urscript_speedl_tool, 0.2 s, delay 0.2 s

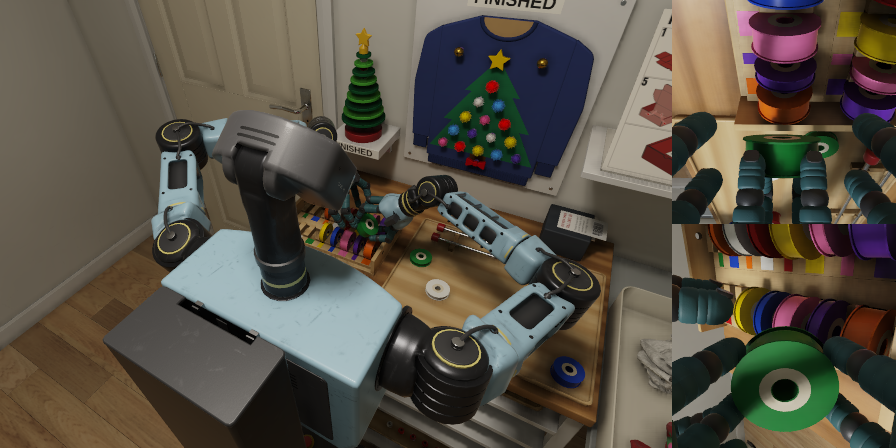R 56 676 757, -62 71 34, 62 71 -34, 41, tips 19 -28 130, 19 29 130, -19 30 131, -19 -29 131. L 24 653 775, 34 92 -19, 48 0 88, 74, tips 19 45 131, 19 -45 131, -19 -45 131, -19 45 131. Base. Camera 802, -3 66 75, 100 4 0

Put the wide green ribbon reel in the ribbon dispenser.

speedl(in_tool([0.000, 0.000, 0.000, 0.00, 0.00, 0.00]), a=5) # right
rq_move(195) # right
set_thumb([0.000, 0.000, 0.000]) # right
set_index([0.000, 0.000, 0.000]) # right
set_middle([0.000, 0.000, 0.000]) # right
set_ring([0.000, 0.000, 0.000]) # right
speedl(in_tool([0.005, -0.005, 0.033, 0.00, 0.00, 0.00]), a=5) # left
rq_move(102) # left
set_thumb([0.000, -0.029, 0.000]) # left
set_index([0.000, 0.027, 0.000]) # left
set_middle([0.000, 0.019, 0.004]) # left
set_ring([0.000, -0.027, 0.000]) # left
set_base([0.000, 0.000, 0.00])
